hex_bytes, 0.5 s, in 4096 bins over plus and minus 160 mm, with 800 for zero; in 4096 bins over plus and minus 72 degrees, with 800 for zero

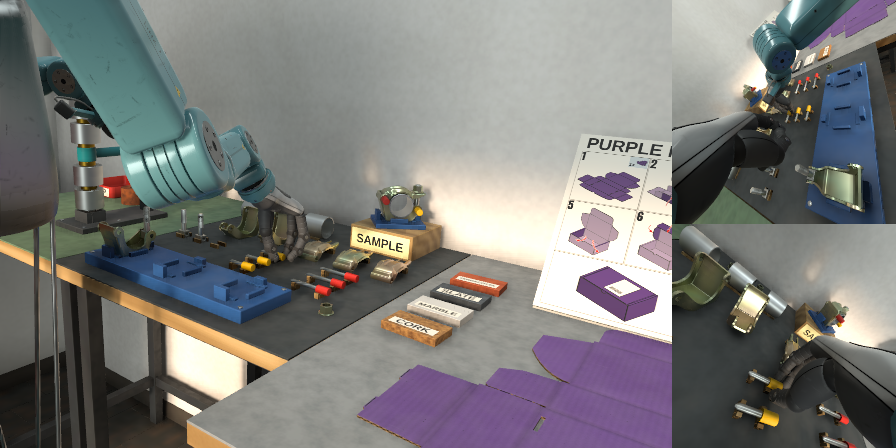R -82 316 973, 2 100 3, 77 -3 64, 12, tips 15 34 125, 22 61 125, 4 62 125. L -320 216 967, 2 100 -1, -98 2 -18, 0, tips 33 -78 95, 29 -110 122, 5 -40 64. Base. Camera 335, 1 25 97, 100 -6 0

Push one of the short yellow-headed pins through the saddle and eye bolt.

800800800800800800FFF7FD8717E97F57DE8017FD7BF7FA800800800800800800FFF800800800800800800800800800800800800
